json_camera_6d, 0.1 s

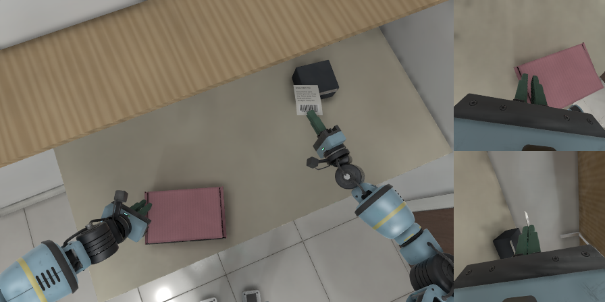R 250 -106 956, -43 -85 31, 1 -35 -94, 0. L -230 154 908, 26 -23 94, 88 46 -13, 9. Base. Camera 1069, 1 -24 -97
{"right": {"position": [0.250, -0.106, 0.956], "rotation": [-0.902, 0.400, -0.160, 0.010, -0.351, -0.936], "gripper": 0.000}, "left": {"position": [-0.230, 0.154, 0.908], "rotation": [0.399, -0.858, -0.323, 0.879, 0.458, -0.134], "gripper": 0.009}, "base": [0.000, 0.000, 0.000]}

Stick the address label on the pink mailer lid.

{"right": {"position": [0.215, -0.072, 0.950], "rotation": [-0.899, 0.407, -0.165, 0.009, -0.359, -0.933], "gripper": 0.000}, "left": {"position": [-0.220, 0.151, 0.911], "rotation": [0.570, -0.786, -0.242, 0.778, 0.610, -0.150], "gripper": 0.000}, "base": [0.000, 0.000, 0.000]}
